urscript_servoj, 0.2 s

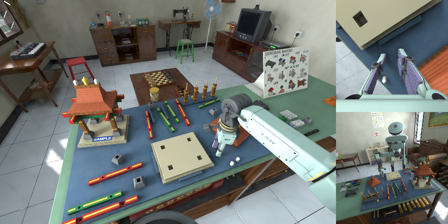R joints 94 92 -86 118 -86 92 -52, 582 -247 37, 0 0 -100, 97 -24 0, 30. Torso joints 609. Base. Camera 240 -5 567, 75 -4 -66, -6 -100 0
servoj([1.6323, 1.6127, -1.5014, 2.0530, -1.5064, 1.6135, -0.9006])
rq_move(191)
set_torso([0.609])
set_base([0.000, 0.000, 0.0000])

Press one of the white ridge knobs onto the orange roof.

servoj([1.6477, 1.6372, -1.4703, 2.0434, -1.4704, 1.6308, -0.8213])
set_base([0.000, 0.000, 0.0002])
